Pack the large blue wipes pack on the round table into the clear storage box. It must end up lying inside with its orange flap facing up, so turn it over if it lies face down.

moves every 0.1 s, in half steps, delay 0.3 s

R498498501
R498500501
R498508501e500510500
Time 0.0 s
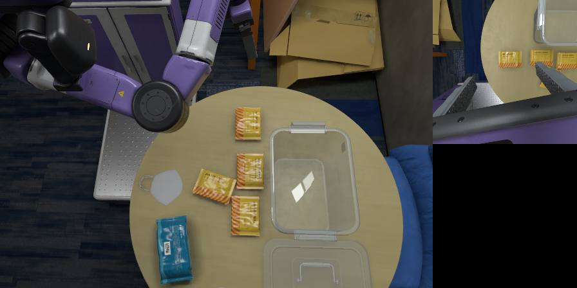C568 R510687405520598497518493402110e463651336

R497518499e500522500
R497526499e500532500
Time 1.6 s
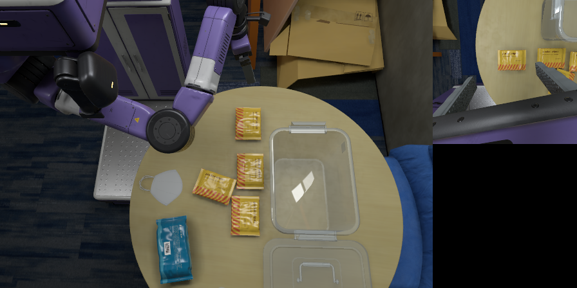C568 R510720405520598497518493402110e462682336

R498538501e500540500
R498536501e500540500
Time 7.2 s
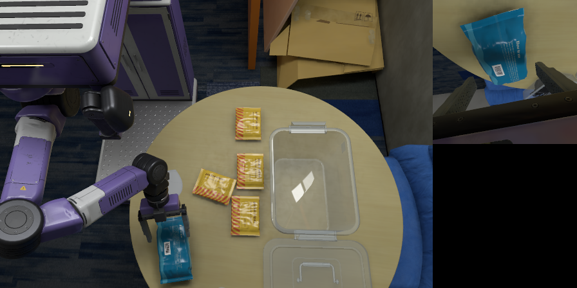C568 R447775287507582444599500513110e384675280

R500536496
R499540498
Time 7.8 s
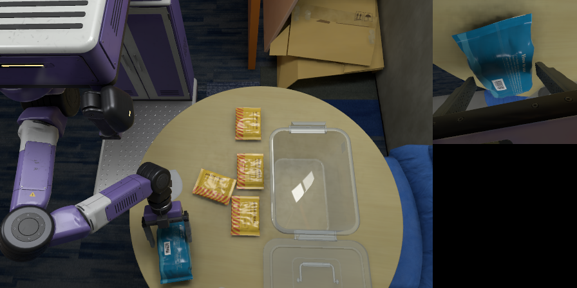C568 R447787284507582443599500513110e386685278

R499522503
R501512502
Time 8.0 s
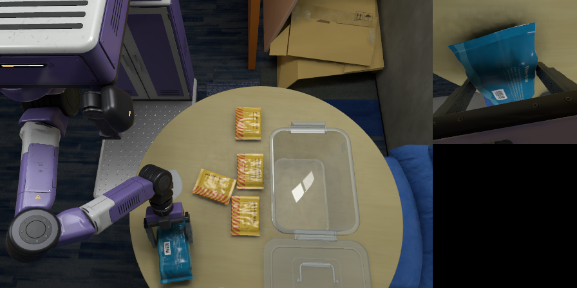C568 R447792284507582443599500513110e387688278

R498504501
hold
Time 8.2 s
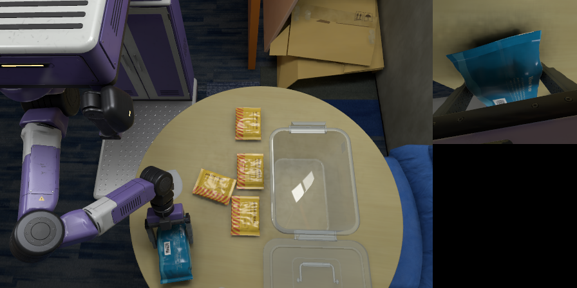C568 R447794284507582443599500513110e387691278

hold
hold
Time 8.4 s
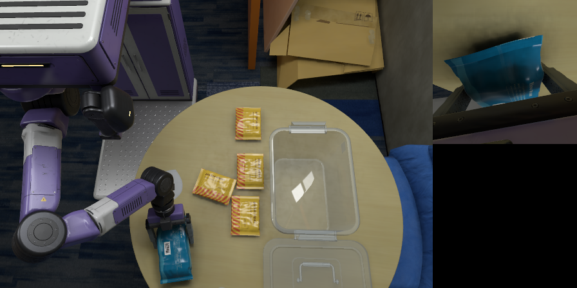C568 R447795284507582443599500513110e388691278

hold
R500496500498500501467
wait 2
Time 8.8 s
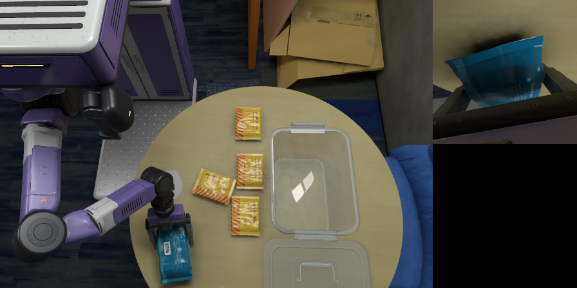C568 R447795284507582443599500513110e388691278

R498498501
hold
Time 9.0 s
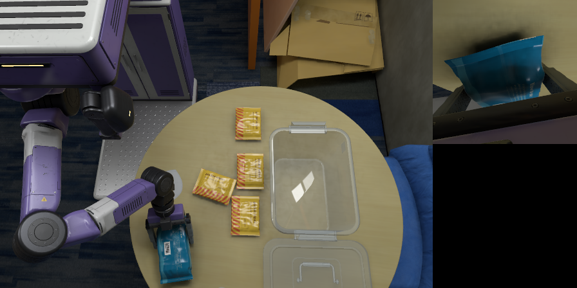C568 R447795284507582443599501513110e388691278

hold
hold
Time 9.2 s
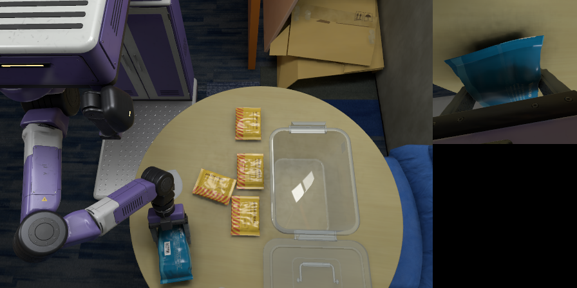C568 R447795284507582443599501513083e388691278

R498488501500500500493
R499476503501500497504
R501456502500502496500
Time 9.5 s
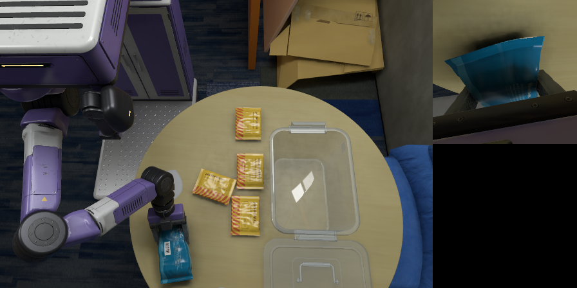C568 R447795284507582443599501513082e388691278

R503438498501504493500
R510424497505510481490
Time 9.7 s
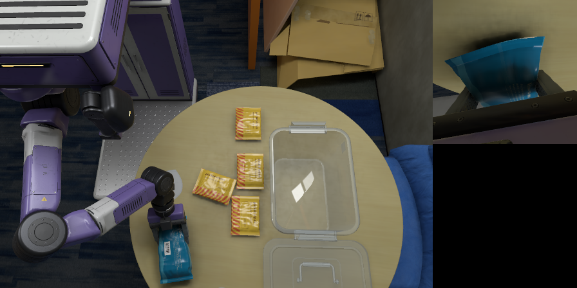C568 R447794284507582443599501513080e388691278

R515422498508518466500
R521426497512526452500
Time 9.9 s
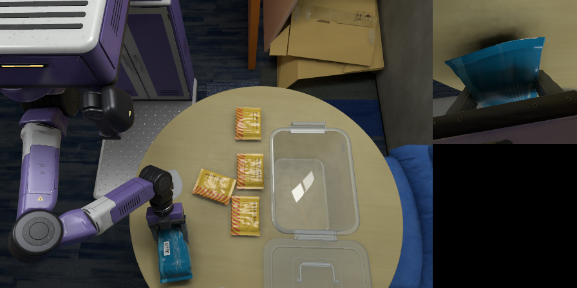C568 R447789284508582443599498512091e385685278

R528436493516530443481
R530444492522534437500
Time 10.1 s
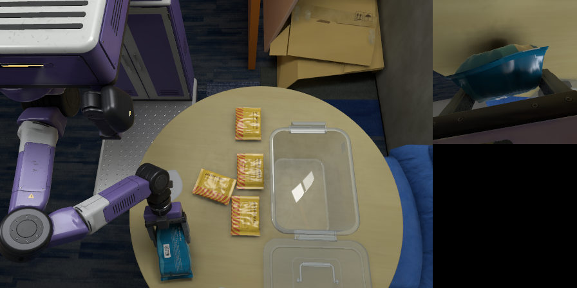C568 R448781284513583445599489507096e378681278

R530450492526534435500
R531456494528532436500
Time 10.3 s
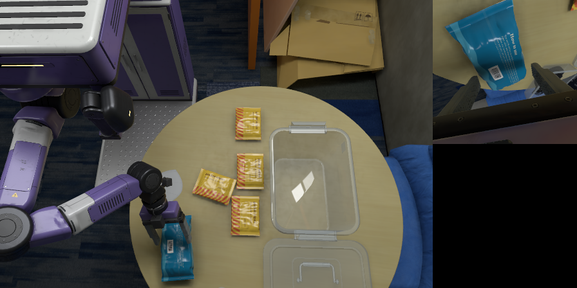C568 R451773283523582448595470495096e367682278

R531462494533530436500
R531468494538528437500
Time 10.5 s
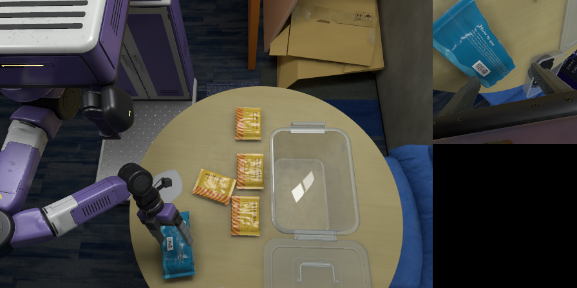C568 R454768282536579451584450480095e356688279

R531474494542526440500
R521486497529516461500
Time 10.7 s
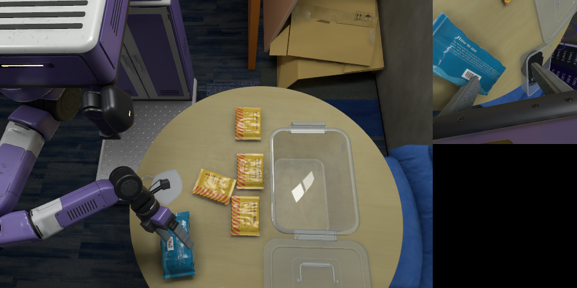C568 R458763282548575455567435464089e345698281

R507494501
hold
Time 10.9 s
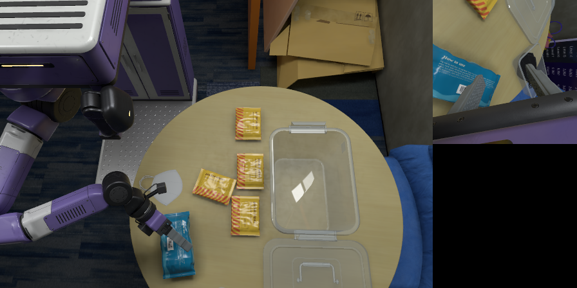C568 R461760281560569460546429447077e337710285

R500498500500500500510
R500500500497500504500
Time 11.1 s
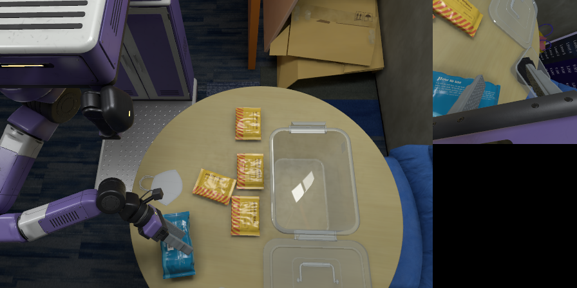C568 R463759280566565463535429439077e335713287

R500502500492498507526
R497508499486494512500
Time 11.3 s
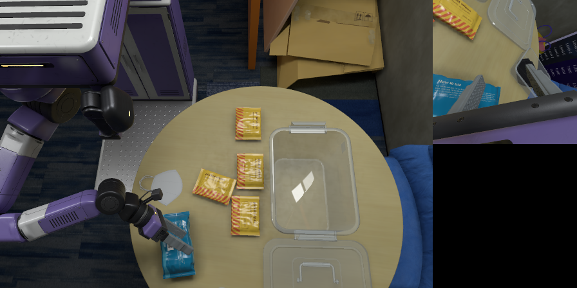C568 R463759280566565462535429439077e335713287

R496512497479490521512
R495516498471488530500
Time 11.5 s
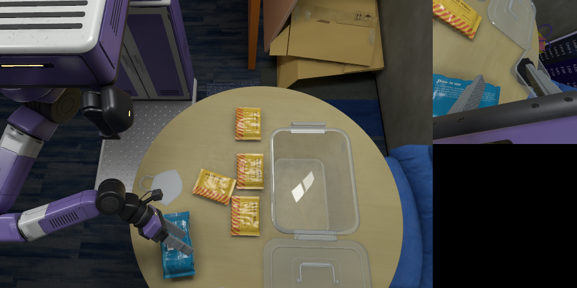C568 R463759280565566462537429440087e336713286

R494520501468486536500
R492520502467484539500
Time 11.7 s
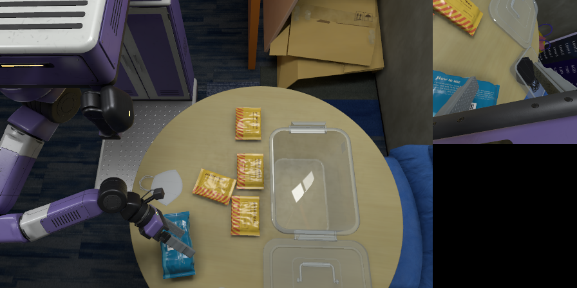C568 R463761280563567459542427446110e339709284

R490520506468484541500
R485518511471484542500
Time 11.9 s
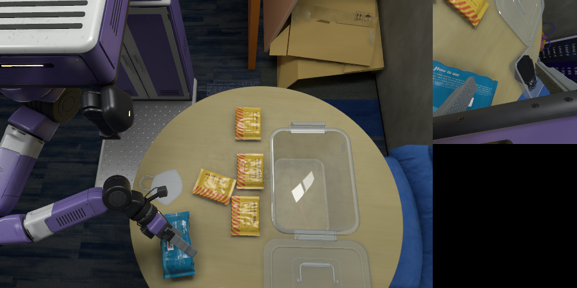C568 R462763280556569455554428457110e346704281

R482516512472484543500
R478516514474484544500
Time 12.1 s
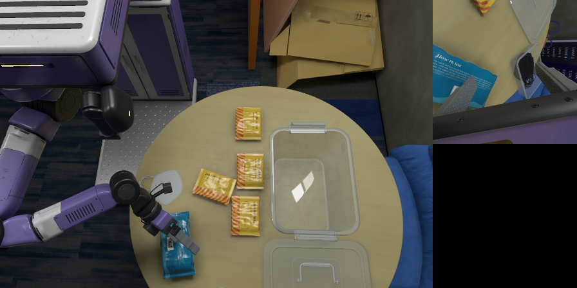C568 R461765280549571449567432469110e354699279

R478514517475484546500
R474512519478484547500
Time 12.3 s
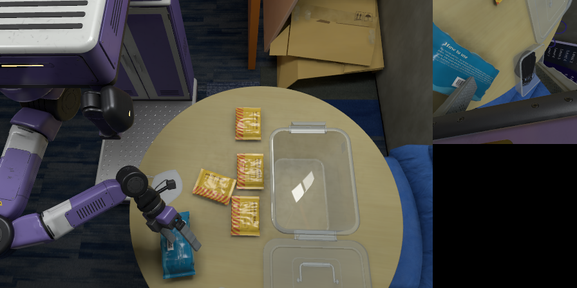C568 R460768281541572444578441481110e363694277

R471510521481484547500
R471510521484484545500
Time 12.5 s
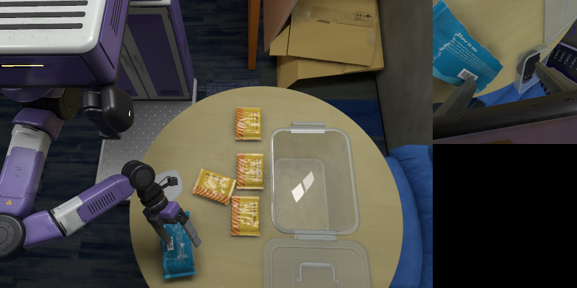C568 R457770283533573439588453491110e373690277

R474508519487486542500
R478506514490490531500
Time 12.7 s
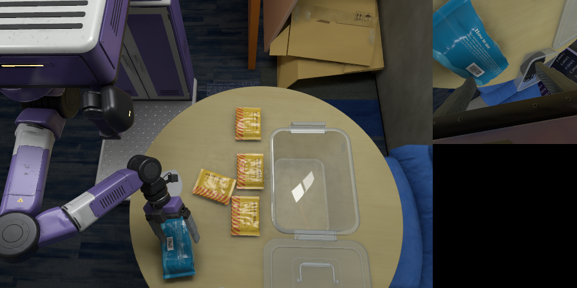C568 R454771285524572435595469501110e382686277

R485502511493494520500
R490500506497498511500
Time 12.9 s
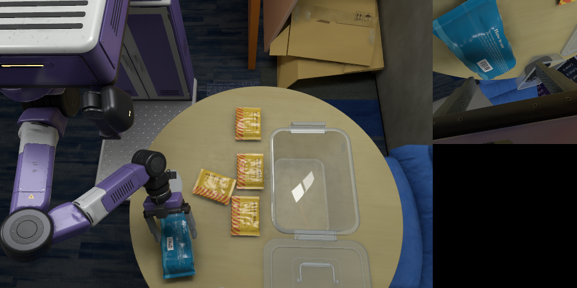C568 R451772287516572432599486508110e390684279

R497498502500500504500
hold
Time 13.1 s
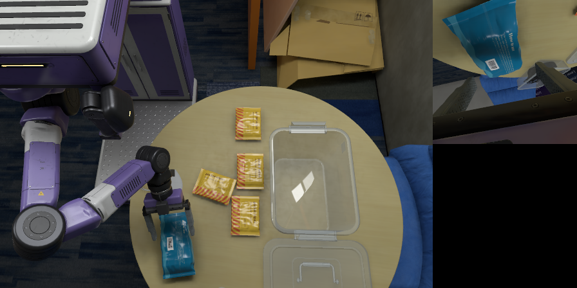C568 R449773288511571430599496512110e394684279

hold
hold
